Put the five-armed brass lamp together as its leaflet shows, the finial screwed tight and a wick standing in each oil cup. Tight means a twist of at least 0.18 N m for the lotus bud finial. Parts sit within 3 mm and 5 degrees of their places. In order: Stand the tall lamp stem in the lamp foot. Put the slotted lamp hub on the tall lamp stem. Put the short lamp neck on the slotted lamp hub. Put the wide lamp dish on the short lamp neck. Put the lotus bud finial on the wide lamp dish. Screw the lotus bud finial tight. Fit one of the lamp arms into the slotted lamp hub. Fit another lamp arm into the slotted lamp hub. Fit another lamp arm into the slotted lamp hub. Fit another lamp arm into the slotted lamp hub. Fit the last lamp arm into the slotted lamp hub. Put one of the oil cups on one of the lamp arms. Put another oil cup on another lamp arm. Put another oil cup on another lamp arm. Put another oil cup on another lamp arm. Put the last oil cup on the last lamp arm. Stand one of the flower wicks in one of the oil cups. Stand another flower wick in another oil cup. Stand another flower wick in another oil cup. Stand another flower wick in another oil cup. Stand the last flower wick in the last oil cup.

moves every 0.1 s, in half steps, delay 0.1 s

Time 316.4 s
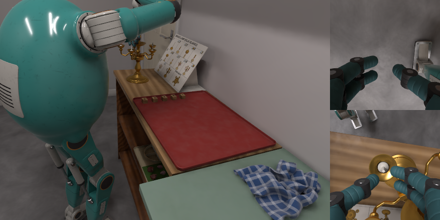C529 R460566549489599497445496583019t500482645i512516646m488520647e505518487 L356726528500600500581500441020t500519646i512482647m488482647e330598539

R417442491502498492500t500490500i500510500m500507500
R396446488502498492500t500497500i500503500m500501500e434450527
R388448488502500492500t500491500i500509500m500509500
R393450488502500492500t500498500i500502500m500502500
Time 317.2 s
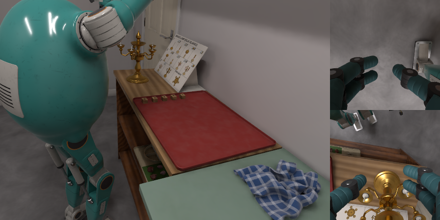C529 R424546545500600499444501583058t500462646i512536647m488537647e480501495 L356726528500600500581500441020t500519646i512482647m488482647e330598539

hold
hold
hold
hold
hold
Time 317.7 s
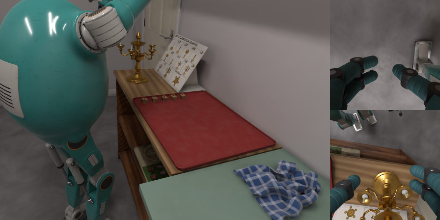C529 R424546545500600499444500583069t500456646i512542647m488542647e479501496 L356726528500600500581500441020t500519646i512482647m488482647e330598539

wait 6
R500498500
hold
hold
hold
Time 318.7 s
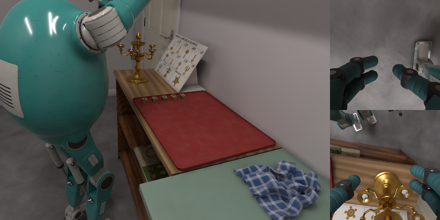C529 R424546545500600499444500583069t500456646i512542647m488542647e479501496 L356726528500600500581500441020t500519646i512482647m488482647e330598539

done
